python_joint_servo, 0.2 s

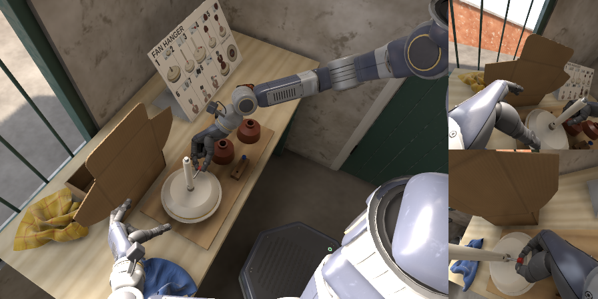R joints 38 39 -88 74 64 -40 56, 483 33 128, -28 78 -56, 89 0 -45, 3, tips 15 33 124, 16 56 125, 7 45 62, -10 42 56, -22 42 51. L joints 67 23 -43 76 78 -76 -12, 496 253 214, 1 -84 -55, -100 -1 0, 96, tips 15 12 123, 23 -106 124, 6 -106 125, -10 -40 66, -22 -39 60. Torso joints 704. Base. Camera 229 390 910, 24 -48 -84, -87 -48 3
right.servo_j([0.659, 0.675, -1.538, 1.293, 1.119, -0.696, 0.971])
right.gripper.move(0.003)
right.move_thumb(0.015, 0.033, 0.124)
right.move_index(0.016, 0.056, 0.125)
right.move_middle(0.007, 0.045, 0.062)
right.move_ring(-0.010, 0.042, 0.056)
right.move_little(-0.022, 0.042, 0.051)
left.servo_j([1.176, 0.395, -0.758, 1.324, 1.361, -1.325, -0.202])
left.gripper.move(0.096)
left.move_thumb(0.015, 0.012, 0.123)
left.move_index(0.023, -0.106, 0.124)
left.move_middle(0.006, -0.106, 0.125)
left.move_ring(-0.010, -0.040, 0.066)
left.move_little(-0.022, -0.039, 0.060)
torso.move(0.704)
base.move(0.000, 0.000, 0.000)

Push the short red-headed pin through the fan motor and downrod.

right.servo_j([0.655, 0.659, -1.529, 1.281, 1.137, -0.674, 0.952])
right.gripper.move(0.000)
right.move_thumb(0.017, 0.044, 0.121)
right.move_index(0.018, 0.045, 0.120)
right.move_ring(-0.011, 0.042, 0.056)
right.move_little(-0.021, 0.042, 0.051)
left.move_middle(0.005, -0.106, 0.125)
left.move_ring(-0.010, -0.040, 0.067)
